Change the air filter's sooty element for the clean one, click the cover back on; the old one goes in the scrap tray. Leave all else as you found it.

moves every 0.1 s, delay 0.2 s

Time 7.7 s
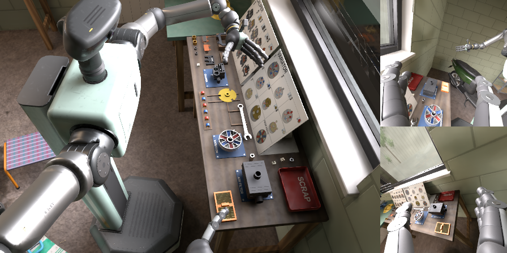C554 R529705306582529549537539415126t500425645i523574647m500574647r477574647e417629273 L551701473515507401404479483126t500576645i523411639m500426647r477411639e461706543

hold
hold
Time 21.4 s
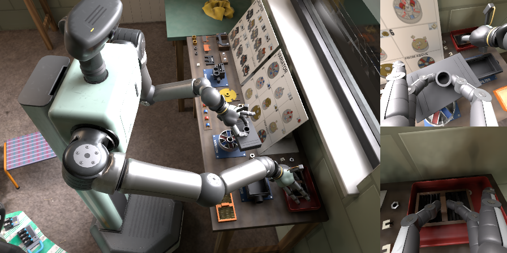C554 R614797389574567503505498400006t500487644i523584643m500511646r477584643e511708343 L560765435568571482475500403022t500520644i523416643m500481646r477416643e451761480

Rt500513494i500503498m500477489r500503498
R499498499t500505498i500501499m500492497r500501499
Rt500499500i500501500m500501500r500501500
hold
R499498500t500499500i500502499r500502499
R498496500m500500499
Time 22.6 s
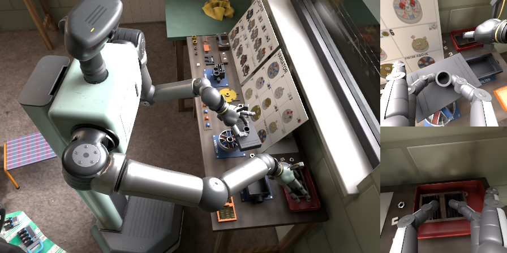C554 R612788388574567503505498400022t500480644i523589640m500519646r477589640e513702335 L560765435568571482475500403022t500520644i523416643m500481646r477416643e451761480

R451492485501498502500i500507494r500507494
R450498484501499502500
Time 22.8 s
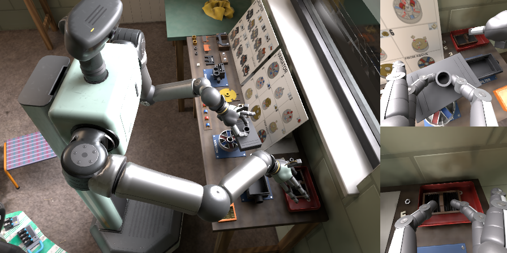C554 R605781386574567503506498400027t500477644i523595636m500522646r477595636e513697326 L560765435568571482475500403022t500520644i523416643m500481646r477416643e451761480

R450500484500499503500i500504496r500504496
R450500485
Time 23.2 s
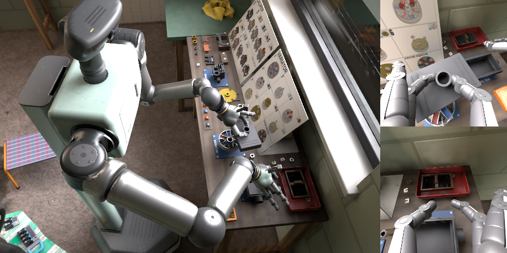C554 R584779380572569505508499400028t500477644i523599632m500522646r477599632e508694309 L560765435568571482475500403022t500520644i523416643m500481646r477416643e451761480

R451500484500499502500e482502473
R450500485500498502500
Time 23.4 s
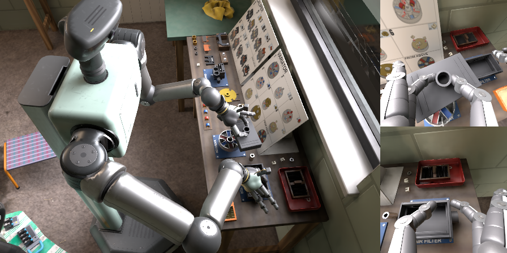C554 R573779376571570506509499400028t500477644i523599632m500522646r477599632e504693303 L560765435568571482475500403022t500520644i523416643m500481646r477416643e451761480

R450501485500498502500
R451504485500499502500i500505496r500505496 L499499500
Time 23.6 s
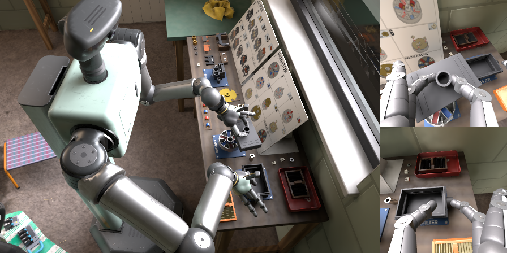C554 R562779373570571507510500400028t500477644i523598633m500522646r477598633e500694297 L560765435568571482475500403022t500520644i523416643m500481646r477416643e451760481

R453510486
R457514488
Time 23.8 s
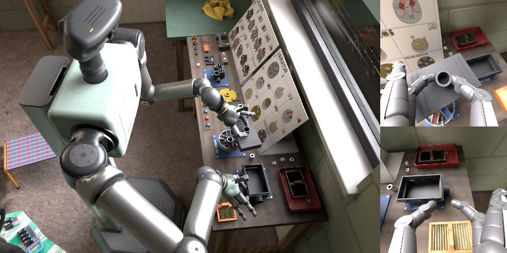C554 R551779370569572508511500401028t500477644i523598634m500522646r477598634e496693291 L560765435568571482475500403022t500520644i523416643m500481646r477416643e451761481

R467514490501500500500i500503497r500503497
R478511493
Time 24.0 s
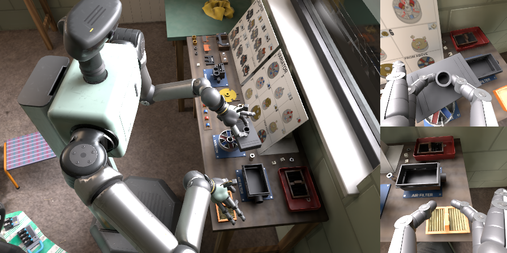C554 R541781366568573508512500401028t500477644i523600632m500522646r477600632e492693287 L560765435568571482475500403022t500520644i523416643m500481646r477416643e451760481

R489507497i500502498r500502498
R496502500i500503497r500503497
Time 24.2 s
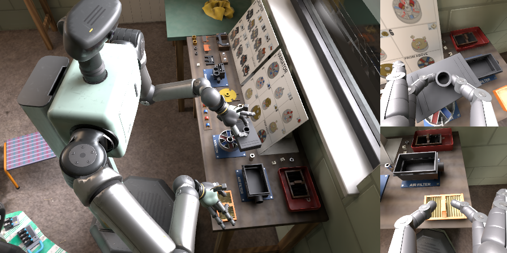C554 R533785364568573508512500401028t500477644i523601631m500522646r477601631e491692285 L560765435568571482475500403022t500520644i523416643m500481646r477416643e451760481

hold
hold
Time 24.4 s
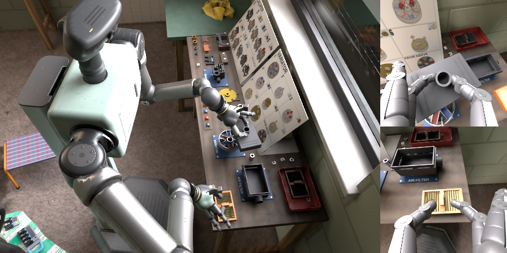C554 R530787363568573508512501401028t500477644i523600631m500522646r477600631e491691286 L560765435568571482475500403022t500520644i523416643m500481646r477416643e451760481

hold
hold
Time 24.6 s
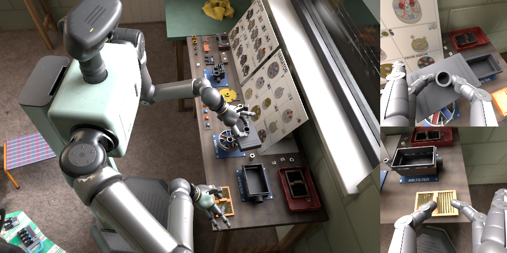C554 R530787363568573508512501401028t500477644i523600631m500522646r477600631e492691286 L560765435568571482475500403022t500520644i523416643m500481646r477416643e451760481

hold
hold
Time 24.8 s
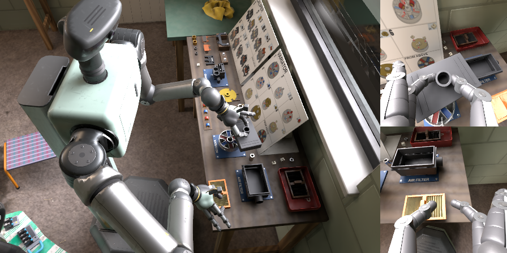C554 R530787363568573509512501401028t500477644i523600631m500522646r477600631e492691286 L560765435568571482475500403022t500520644i523416643m500481646r477416643e451760481

hold
R498503510t500501500i500502498m500497499r500502498
R497508520499500500500t500505499i500501499m500491498r500501499
R497513529499501500500t500502500i500503498m500498500r500503498
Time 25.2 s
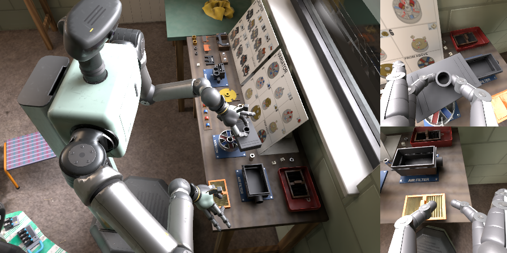C554 R530787364568573508512501401028t500477644i523600631m500522646r477600631e492691286 L560765435568571482475500403022t500520644i523416643m500481646r477416643e451760481

R497515533t500503499i500502498m500496499r500502498
R498514526t500509497i500499500m500487495r500499500
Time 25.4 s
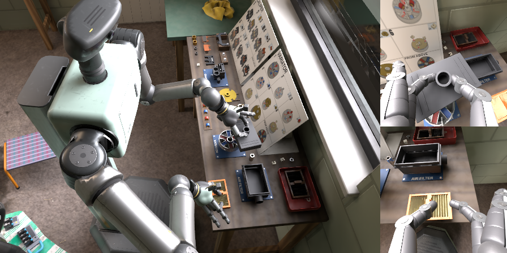C554 R530789369568573508512500401021t500479644i523599632m500517645r477599632e494695289 L560765435568571482475500403022t500520644i523416643m500481646r477416643e451760481

R499513515t500501501i500502498m500499501r500502498
R500513506t500501502m500500503
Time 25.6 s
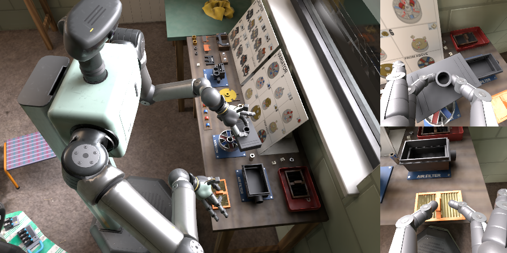C554 R530793376568573507511500401019t500480644i523601631m500516645r477601631e496702294 L560765435568571482475500403022t500520644i523416643m500481646r477416643e451760481

R500512502t500501502m500502503
R500506500t500503501m500503501
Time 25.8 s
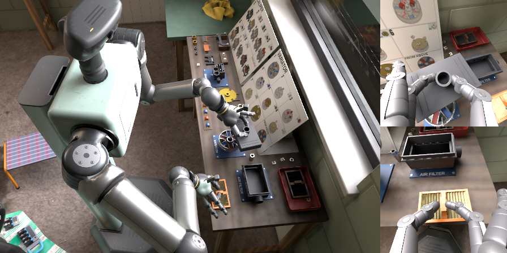C554 R530796379568573507511500401012t500483644i523601630m500512645r477601630e497705298 L560765435568571482475500403022t500520644i523416643m500481646r477416643e451760481

Rt500504500
Rt500505500
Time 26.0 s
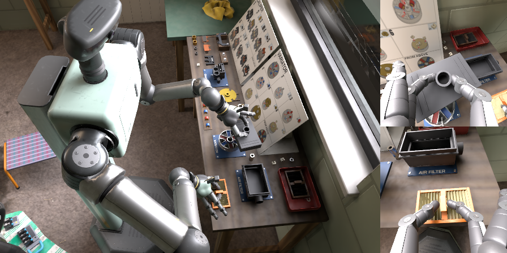C554 R530798379568573508511500401013t500483645i523602629m500514647r477602629e499705301 L560765435568571482475500403022t500520644i523416643m500481646r477416643e451760481

Rt500505500 Lt500464480m500552459
Rt500505500
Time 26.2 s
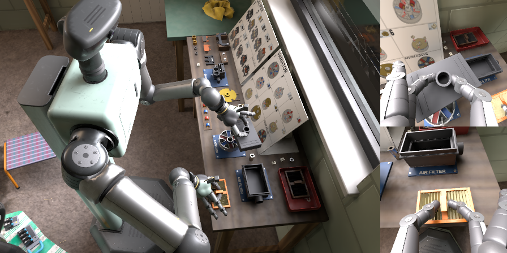C554 R530798379568573508511500401014t500485645i523602629m500516647r477602629e499705301 L560765435568571482475500403022t500520644i523416643m500481646r477416643e451760481

R499501499499501500500t500505500
Rt500505500
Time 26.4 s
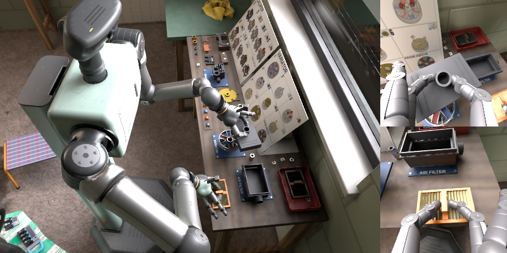C554 R530798379568573508511500401012t500487645i523602629m500516647r477602629e499705301 L560765435568571482475500403022t500521644i523416643m500481646r477416643e451760481

Rt500505500
Rt500505498i500499501m500492497r500499501
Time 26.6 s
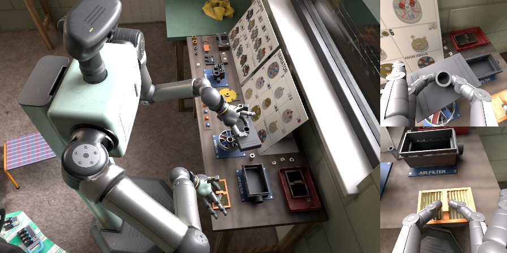C554 R530798379568573507510500401011t500489645i523602629m500517647r477602629e499706301 L560765435568571482475500403022t500521644i523416643m500481646r477416643e451760481

R499498498t500511494i500495504m500479491r500495504
R499490498t500518489i500494505m500469484r500494505
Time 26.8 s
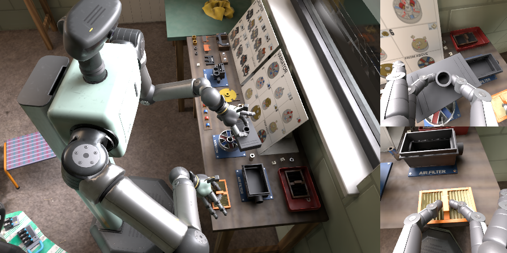C554 R530798379568573507510500401010t500490646i523602629m500518647r477602629e499706301 L560765435568571482475500403022t500521644i523416643m500481646r477416643e451760481

R499479500i500494505m500471486r500494505
R499470501t500511495i500494505m500481492r500494505e479513481
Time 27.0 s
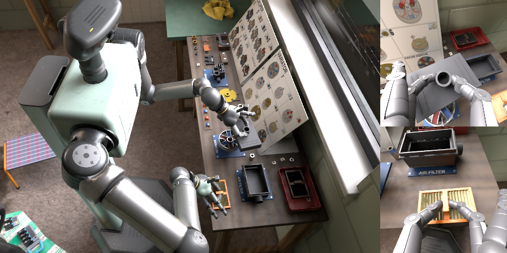C554 R530797379568573507510500401007t500491645i523600631m500515646r477600631e498706300 L560765435568571482475500403022t500521644i523416643m500481646r477416643e451760481

R499466501500499500500t500508497i500493505m500484494r500493505e474521482
R505470503t500511495i500493505m500480491r500493505e471533491
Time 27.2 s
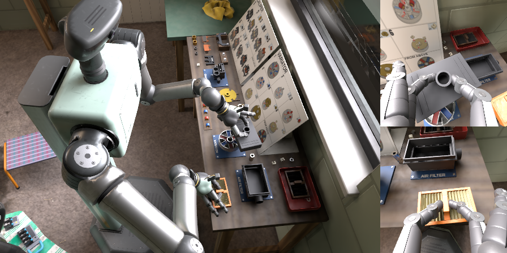C554 R530792379568573507510500401006t500492644i523596634m500515646r477596634e495707297 L560765435568571482475500403022t500521644i523416643m500481646r477416643e451760481

R513477505501500501500t500514493i500493504m500477489r500493504e473539504
R517480506501501502500t500516491i500493504m500474487r500493504e483538517
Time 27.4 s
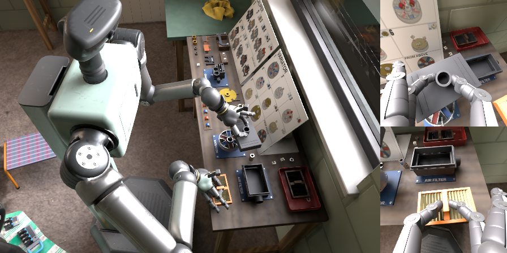C554 R530785379567573507511500401007t500491644i523592637m500515646r477592637e490712293 L560765435568571482475500403022t500521644i523416643m500481646r477416643e451761480

R523484508501501502500t500518490i500493504m500471485r500493504e497528525 Le500498505
R534492513501501503500i500493504m500470484r500493504e512511525
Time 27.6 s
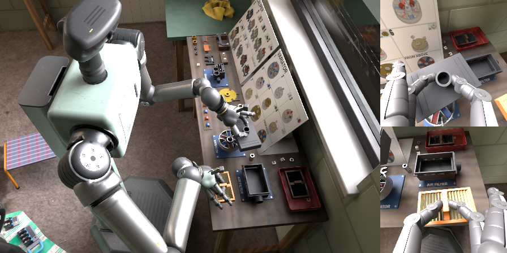C554 R533780381566574508511501401006t500491644i523588640m500515646r477588640e484721293 L560765435568571482475500403022t500521644i523416643m500481646r477416643e451761480

R541497516501500504500i500494503r500494503
R543499517502500505500
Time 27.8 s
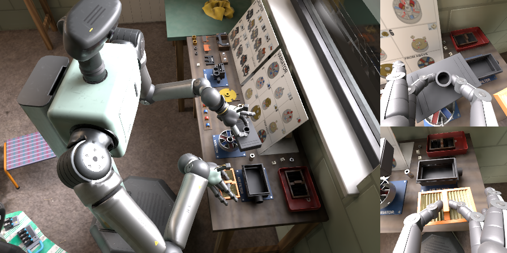C554 R539778383565576508510502401006t500492644i523584642m500515646r477584642e482727298 L560765435568571482475500403022t500521644i523416643m500481646r477416643e451760481

R537499516502501504500
R527498512502500503500i500498501r500498501
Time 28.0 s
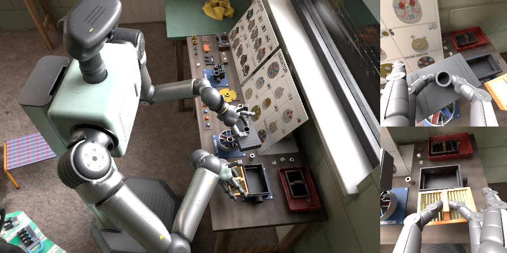C554 R549778386562578509510503401006t500492644i523580644m500515646r477580644e487727304 L560765435568571482475500403022t500521644i523416643m500481646r477416643e451761480

R515498507
R505498502
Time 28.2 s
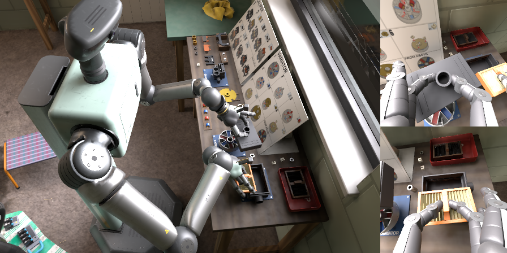C554 R557778390559580510509505401006t500492644i523579645m500515646r477579645e492725308 L560765435568571482475500403022t500521644i523416643m500481646r477416643e451761480

hold
hold
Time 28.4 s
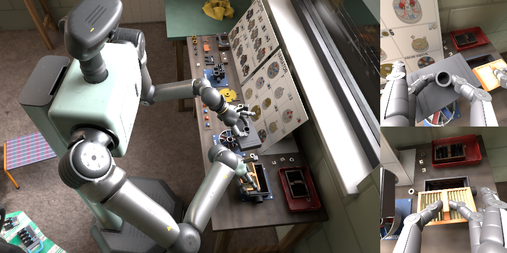C554 R559778391558581510509506401006t500492644i523578645m500515646r477578645e493724310 L560765435568571482475500403022t500521644i523416643m500481646r477416643e451761480

hold
R507501501500502499500
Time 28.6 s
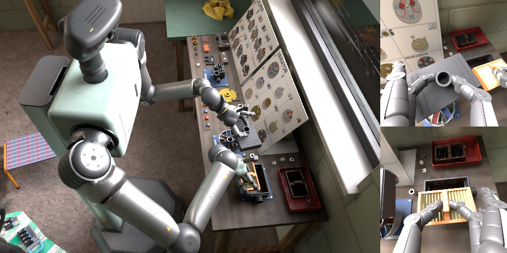C554 R559778391559580511509506401006t500492644i523578645m500515646r477578645e494724310 L560765435568571482475500403022t500521644i523416643m500481646r477416643e451761480

R516502501499503499500
R520502502499503499500
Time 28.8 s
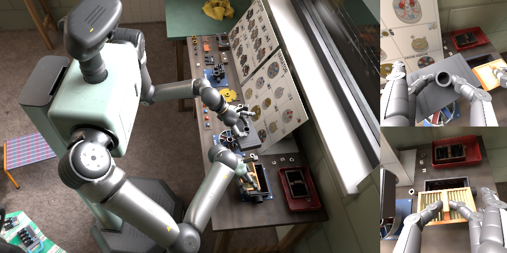C554 R560778391559580510509506401006t500492644i523578645m500515646r477578645e494724310 L560765435568571482475500403022t500521644i523416643m500481646r477416643e451761480

R520503502499503498500
R513506501
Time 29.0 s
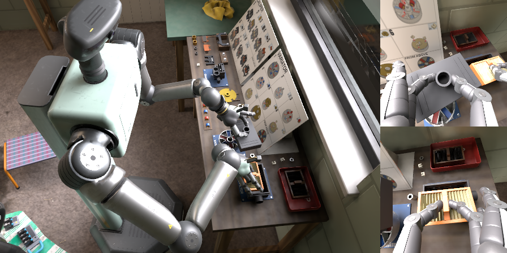C554 R564779391559580508507505400006t500492644i523578645m500515646r477578645e495724312 L560765435568571482475500403022t500521644i523416643m500481646r477416643e451761480

R504508500500501499500
R500506498
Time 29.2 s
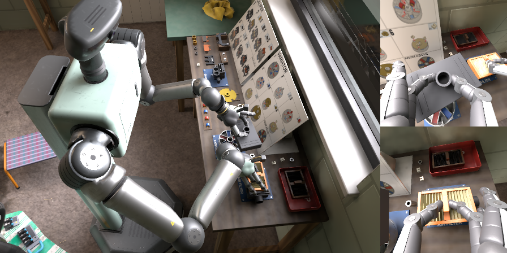C554 R569780392561579506504505400006t500492644i523578645m500515646r477578645e497723314 L560765435568571482475500403022t500521644i523416643m500481646r477416643e451761480

R501503497499500498500
R500504498498500495500
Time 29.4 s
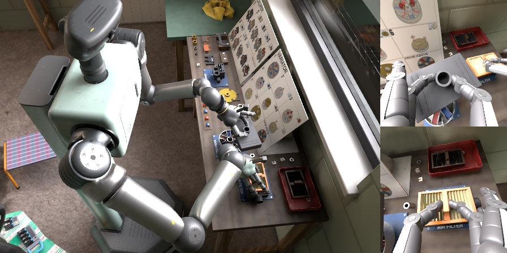C554 R569782392561579506504505400006t500492644i523578645m500515646r477578645e497723314 L560765435568571482475500403022t500521644i523416643m500481646r477416643e451761480

R497506501497500492500
R496508501497500493500
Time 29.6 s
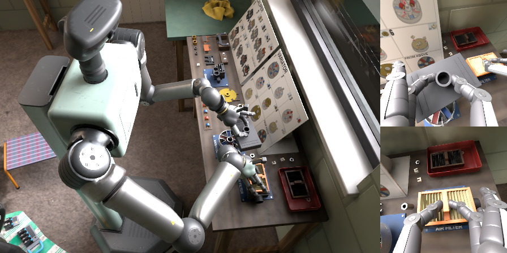C554 R570783391562578505504503400006t500492644i523578645m500515646r477578645e497722314 L560765435568571482475500403022t500521644i523416643m500481646r477416643e451761480

R497509501498500496500
R498508500499500498500e506492502
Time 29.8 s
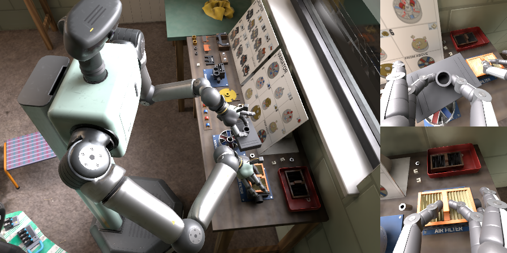C554 R569785391567574503504500400006t500492644i523578645m500515646r477578645e497721313 L560765435568571482475500403022t500521644i523416643m500481646r477416643e451761480

R498507500e507491503
R498504500
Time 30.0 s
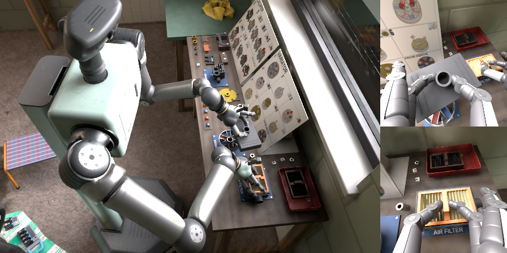C554 R569787391569573502504499400006t500492644i523578645m500515646r477579645e497721313 L560765435568571482475500403022t500521644i523416643m500481646r477416643e451761480

hold
hold
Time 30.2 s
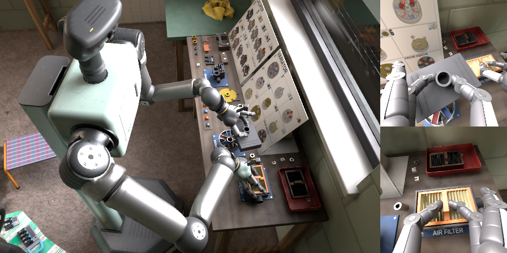C554 R569788391569572502504498400006t500492644i523578645m500515646r477581644e499718313 L560765435568571482475500403022t500521644i523416643m500481646r477416643e451761481

Rt500514493m500477489r500497501
Rt500505498m500492497r500499500
R498500500t500499500m500500501r500500501
